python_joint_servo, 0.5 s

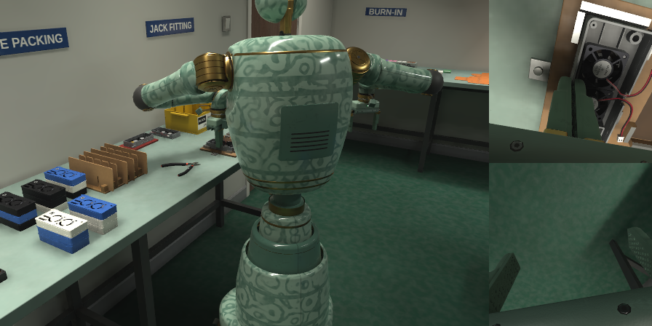R joints -34 75 30 119 105 -101 52, 325 -473 65, 0 0 -100, 0 100 0, 110. L joints 70 43 -86 124 -151 108 90, 369 157 34, 1 0 -100, 70 -71 0, 1. Torso joints 301. Base. Camera -1174 489 607, 89 -25 -38, -27 -96 0
right.servo_j([-0.595, 1.313, 0.523, 2.070, 1.829, -1.756, 0.906])
right.gripper.move(0.110)
left.servo_j([1.217, 0.758, -1.496, 2.162, -2.635, 1.878, 1.577])
left.gripper.move(0.001)
torso.move(0.301)
base.move(0.000, 0.000, 0.000)

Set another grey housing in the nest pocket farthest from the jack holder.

left.servo_j([1.213, 0.756, -1.498, 2.155, -2.636, 1.874, 1.576])
left.gripper.move(0.016)
